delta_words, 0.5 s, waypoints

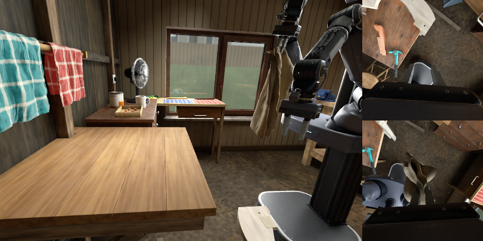R 513 -118 960, -10 98 14, -58 -18 80, 11. L 416 208 576, 0 100 0, -59 0 81, 44. Base. Camera 1156, 1 28 96, 100 -4 0

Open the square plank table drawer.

R left 5 away 4 ccw 1 close 5 L left 7 down 6 away 5 tipaway 1 ccw 1 tipleft 1 B500500500
